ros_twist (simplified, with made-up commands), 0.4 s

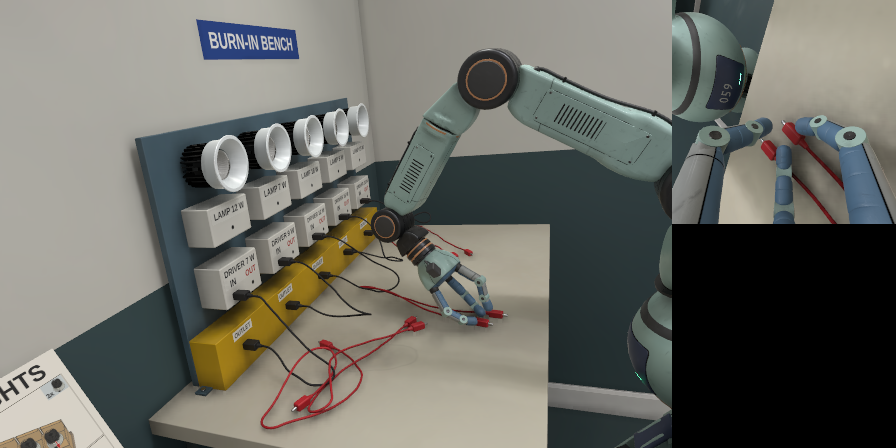R 320 10 831, -70 18 -69, 67 -17 -72, 29, tips 0 -23 146, 20 11 146, -20 11 147. Base. Camera 180 926 1298, 41 -87 -27, -91 -39 -13

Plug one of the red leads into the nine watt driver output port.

twist: {linear: {x: -0.001, y: 0.000, z: -0.025}, angular: {x: 0.00, y: 0.00, z: 0.00}}
gripper: {position: 0.020}
thumb: {thumb_x: 0.000, thumb_y: 0.011, thumb_z: -0.001}
index: {index_x: -0.010, index_y: -0.005, index_z: -0.001}
middle: {middle_x: 0.011, middle_y: -0.006, middle_z: -0.001}
cmd_vel: {linear: {x: 0.000, y: 0.000}, angular: {z: 0.000}}
